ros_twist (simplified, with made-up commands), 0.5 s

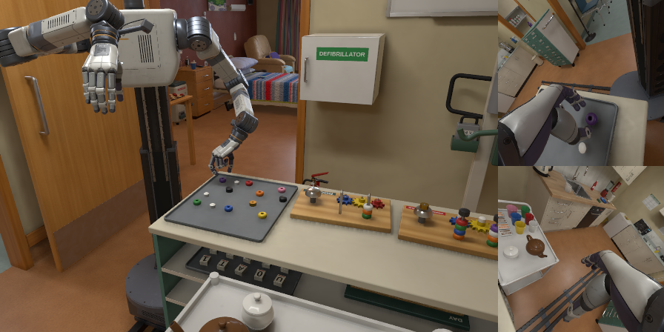R 624 21 449, 0 0 -100, 100 0 0, 96, tips 15 -12 123, 21 106 124, 4 106 125, -13 107 122, -28 104 102. L 176 287 55, 0 0 -100, -26 97 0, 40, tips 15 -19 124, 24 -75 125, 6 -74 125, -10 -40 66, -21 -39 59. Base. Camera 1531 250 640, -92 10 -39, 11 99 -2

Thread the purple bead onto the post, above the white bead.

right_twist: {linear: {x: 0.000, y: 0.000, z: 0.000}, angular: {x: 0.00, y: 0.00, z: 0.00}}
right_gripper: {position: 0.096}
right_thumb: {thumb_x: 0.000, thumb_y: 0.000, thumb_z: 0.000}
right_index: {index_x: 0.000, index_y: 0.000, index_z: 0.000}
right_middle: {middle_x: 0.000, middle_y: 0.000, middle_z: 0.000}
right_ring: {ring_x: 0.000, ring_y: 0.000, ring_z: 0.000}
right_little: {little_x: 0.000, little_y: 0.000, little_z: 0.000}
left_twist: {linear: {x: -0.001, y: 0.000, z: -0.010}, angular: {x: 0.00, y: 0.00, z: 0.00}}
left_gripper: {position: 0.041}
left_thumb: {thumb_x: 0.000, thumb_y: 0.000, thumb_z: 0.000}
left_index: {index_x: 0.000, index_y: 0.000, index_z: 0.000}
left_middle: {middle_x: 0.000, middle_y: 0.000, middle_z: 0.000}
left_ring: {ring_x: 0.000, ring_y: 0.000, ring_z: 0.000}
left_little: {little_x: 0.000, little_y: 0.000, little_z: 0.000}
cmd_vel: {linear: {x: 0.000, y: 0.000}, angular: {z: 0.000}}
